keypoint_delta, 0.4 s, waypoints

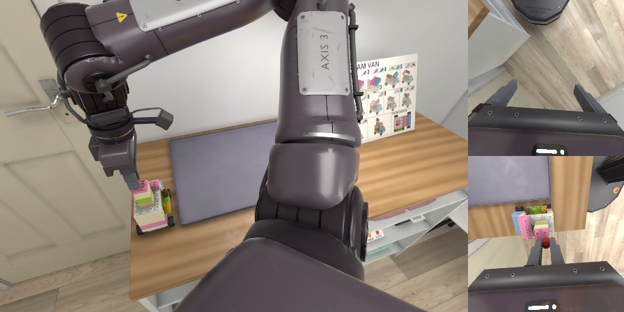R -213 352 299, -6 100 -2, 30 0 -95, 14. L -441 405 40, 0 100 0, -45 0 -89, 110. Base. Head -63 43. Camera 545, 0 69 73, 100 0 0

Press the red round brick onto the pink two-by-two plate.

R517503506491498483482498510 L500500500500500500500500500 B500500500
